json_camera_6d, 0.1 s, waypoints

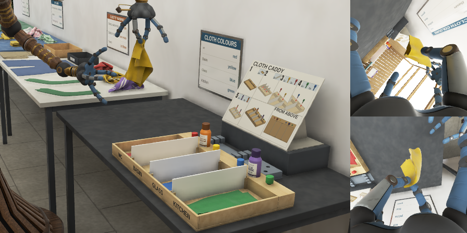R -164 -366 2272, -3 96 28, 49 -23 84, 1, tips 0 -4 176, 141 0 160, -1 16 178, -139 0 161. L -349 -206 2421, 88 17 -44, 47 -23 85, 94, tips 0 57 179, 140 0 161, 0 -57 179, -139 0 161. Base. Camera 1521, 3 -96 -29
{"right": {"position": [-0.164, -0.366, 2.272], "rotation": [-0.870, -0.168, 0.463, 0.492, -0.232, 0.839], "gripper": 0.001, "thumb": [0.000, -0.004, 0.176], "index": [0.141, 0.000, 0.160], "middle": [-0.001, 0.016, 0.178], "ring": [-0.139, 0.000, 0.161]}, "left": {"position": [-0.349, -0.206, 2.421], "rotation": [-0.039, 0.958, 0.283, 0.466, -0.233, 0.853], "gripper": 0.094, "thumb": [0.000, 0.057, 0.179], "index": [0.140, 0.000, 0.161], "middle": [0.000, -0.057, 0.179], "ring": [-0.139, 0.000, 0.161]}, "base": [0.000, 0.000, 0.000]}

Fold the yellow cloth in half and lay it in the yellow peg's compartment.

{"right": {"position": [-0.165, -0.367, 2.273], "rotation": [-0.840, -0.183, 0.511, 0.542, -0.224, 0.810], "gripper": 0.000, "thumb": [0.000, 0.003, 0.171], "index": [0.140, 0.000, 0.160], "middle": [0.000, 0.006, 0.173], "ring": [-0.140, 0.000, 0.160]}, "left": {"position": [-0.346, -0.207, 2.420], "rotation": [-0.048, 0.955, 0.292, 0.467, -0.237, 0.852], "gripper": 0.094, "thumb": [0.000, 0.057, 0.179], "index": [0.141, 0.000, 0.160], "middle": [0.000, -0.057, 0.179], "ring": [-0.140, 0.000, 0.160]}, "base": [0.000, 0.000, 0.000]}
